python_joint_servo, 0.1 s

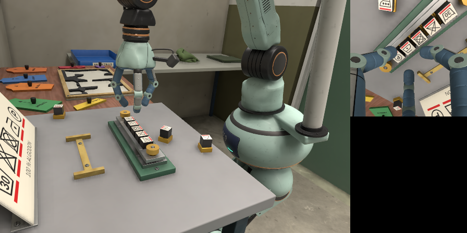R joints -26 15 99 -4 58 -5, 417 206 109, -1 0 -100, 83 55 -1, 39, tips 0 -28 147, 24 13 147, -24 14 147. Torso joints 228. Base. Camera 443 774 323, -20 -90 -39, -98 19 8
arm.servo_j([-0.455, 0.268, 1.725, -0.078, 1.004, -0.093])
arm.gripper.move(0.039)
arm.move_thumb(0.000, -0.028, 0.147)
arm.move_index(0.024, 0.013, 0.147)
arm.move_middle(-0.024, 0.014, 0.147)
torso.move(0.228)
base.move(0.000, 0.000, 0.000)

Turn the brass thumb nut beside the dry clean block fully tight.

arm.servo_j([-0.410, 0.256, 1.738, -0.082, 0.996, -0.529])
arm.move_middle(-0.024, 0.015, 0.147)
